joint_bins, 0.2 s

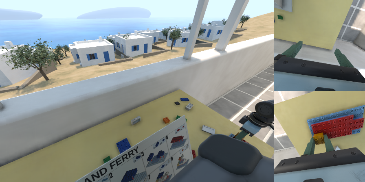R joints 121 124 -112 103 84 -70 -19, 167 -670 55, 0 0 -100, 1 100 0, 30. L joints 144 61 -84 98 107 -115 42, 463 368 399, 1 0 -100, 0 100 0, 110. Torso joints 376. Base. Head -31 37. Camera 200 -45 573, 69 -41 -60, -51 -86 0

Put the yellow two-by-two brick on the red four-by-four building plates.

128 129 126 128 128 130 127 1 128 128 128 128 128 128 128 255 128 128 128 128 128 128
